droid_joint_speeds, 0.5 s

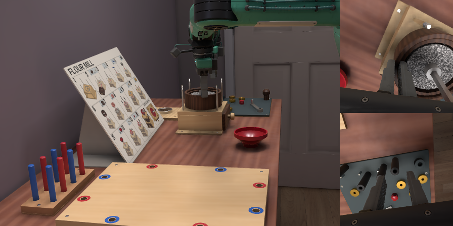R joints 93 60 -104 100 -90 79 -140, 582 -375 925, 0 0 -100, -1 -100 0, 34. L joints 94 17 -104 95 -87 77 -88, 559 -5 933, 0 -1 -100, 25 -97 1, 7. Torso joints 640. Base. Camera 317 1379 1253, 24 -93 -26, -97 -24 -6

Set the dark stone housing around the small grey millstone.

[0.00, 0.00, 0.00, 0.00, 0.00, 0.00, 0.00, 0.69, -0.01, 0.00, 0.00, 0.00, -0.01, 0.00, 0.00, 0.83, 0.000, 0.000, 0.000, 0.000]
